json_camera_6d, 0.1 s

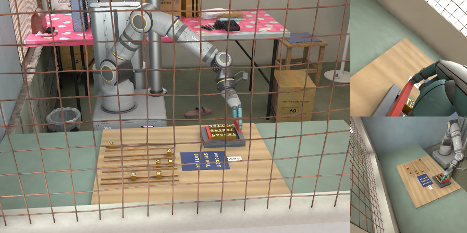R 213 19 1430, 17 91 37, 8 36 -93, 52, tips 12 -4 104, 13 82 105, 6 38 53. Base. Camera 743, -1 -89 -45
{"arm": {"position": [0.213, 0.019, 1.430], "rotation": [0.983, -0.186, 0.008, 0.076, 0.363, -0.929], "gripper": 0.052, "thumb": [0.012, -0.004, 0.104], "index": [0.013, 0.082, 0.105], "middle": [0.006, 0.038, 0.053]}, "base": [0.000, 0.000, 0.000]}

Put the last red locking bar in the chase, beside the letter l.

{"arm": {"position": [0.212, 0.021, 1.432], "rotation": [0.982, -0.187, 0.009, 0.078, 0.364, -0.928], "gripper": 0.036, "thumb": [0.013, 0.011, 0.106], "index": [0.014, 0.066, 0.107], "middle": [0.006, 0.038, 0.053]}, "base": [0.000, 0.000, 0.000]}
